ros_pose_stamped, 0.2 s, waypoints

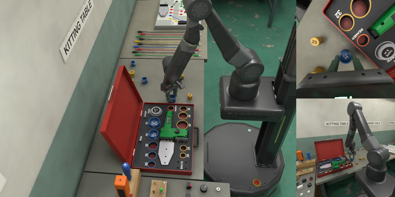R 428 15 35, 0 -1 -100, 67 74 0, 40. Base. Camera 313 1118 1191, 15 -68 -72, -99 -12 -9
pose: {position: {x: 0.4282, y: 0.0146, z: 0.0351}, orientation: {x: 0.357, y: 0.934, z: -0.002, w: 0.003}}
gripper: {position: 0.0403}
base: {forward: 0.0000, left: 0.0000, turn_left: 0.000}

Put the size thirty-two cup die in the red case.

pose: {position: {x: 0.4282, y: 0.0148, z: 0.0424}, orientation: {x: 0.357, y: 0.934, z: -0.001, w: 0.003}}
gripper: {position: 0.0320}
base: {forward: 0.0003, left: -0.0004, turn_left: 0.000}
